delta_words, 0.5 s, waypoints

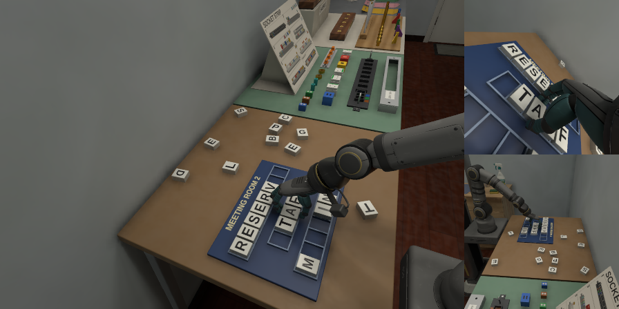R 103 529 404, 0 100 0, -91 0 42, 41, tips 13 13 105, 18 66 105, 4 66 105. Base. Camera 556, -4 65 76, 100 6 0

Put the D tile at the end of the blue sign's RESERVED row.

R up 14 tipaway 0 open 4t500498500i500503500m500502500 B500500500
